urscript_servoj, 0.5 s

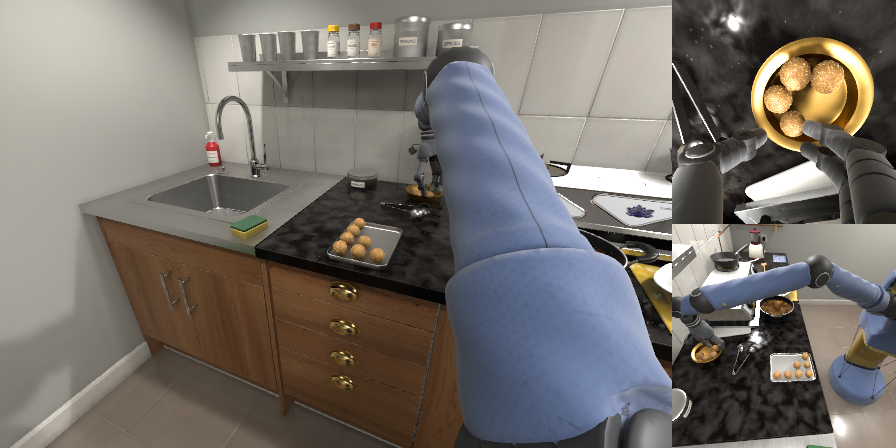R joints -50 138 -36 44 -7 85 -146, 643 -1028 56, -20 8 -98, -8 -99 -6, 44, tips 0 -34 177, 15 33 179, -15 33 178. Torso joints 415. Base. Head -43 26. Camera 122 -71 422, 66 -61 -44, -68 -73 0
servoj([-0.8712, 2.4171, -0.6314, 0.7659, -0.1296, 1.4902, -2.5530])
rq_move(181)
set_thumb([0.000, -0.034, 0.177])
set_index([0.015, 0.033, 0.179])
set_middle([-0.015, 0.033, 0.178])
set_torso([0.415])
set_base([0.000, 0.000, 0.0000])
set_head([-0.7512, 0.4486])

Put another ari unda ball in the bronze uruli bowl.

servoj([-0.8272, 2.4412, -0.6521, 0.8159, -0.1320, 1.4804, -2.5422])
rq_move(180)
set_thumb([0.000, -0.035, 0.177])
set_index([0.015, 0.033, 0.178])
set_base([0.000, 0.000, 0.0002])
set_head([-0.7494, 0.4512])
